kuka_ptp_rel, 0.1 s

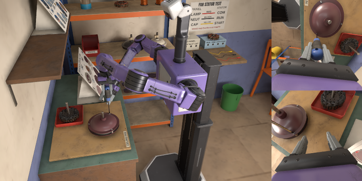R joints 94 82 62 134 39 37 26, 464 -203 86, 57 41 -71, 58 -81 0, 66. L joints 116 1 75 82 90 95 132, 447 -97 220, 0 -2 -100, 100 -7 0, 33. Torso joints 736. Base. Camera 510 1072 988, -17 -82 -55, -98 21 -1

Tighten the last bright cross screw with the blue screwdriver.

L: PTP_REL {A1 -0.06, A2 -0.04, A3 -0.05, A4 -0.02, A5 -0.03, A6 -0.03, A7 0.30}
L: GRIP(0.0)
